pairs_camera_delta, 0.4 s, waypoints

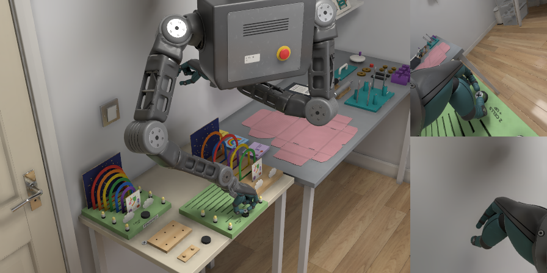R -97 -227 2075, -73 41 55, -46 -89 6, 11, tips 15 29 124, 15 65 126, 6 44 74, -10 40 66. L 147 273 1931, 2 87 50, -84 28 -45, 8, tips 18 -28 107, 19 -58 108, 6 -45 63, -10 -43 56. Base. Camera 1244, -3 -86 -50

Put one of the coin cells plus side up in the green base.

R: position x=+0 y=+0 z=+0 rotation rx=+0.3 ry=-0.1 rz=-0.1 grip=+1 thumb thumb_x=+0 thumb_y=+0 thumb_z=+0 index index_x=+0 index_y=+0 index_z=+0 middle middle_x=+0 middle_y=+0 middle_z=+0 ring ring_x=+0 ring_y=+0 ring_z=-1 | L: position x=+1 y=+8 z=+6 grip=-8 thumb thumb_x=+0 thumb_y=-2 thumb_z=-2 index index_x=+0 index_y=+5 index_z=-3 ring ring_x=+0 ring_y=+0 ring_z=+0 | base forward=+0 left=+0 turn_left=+0.0
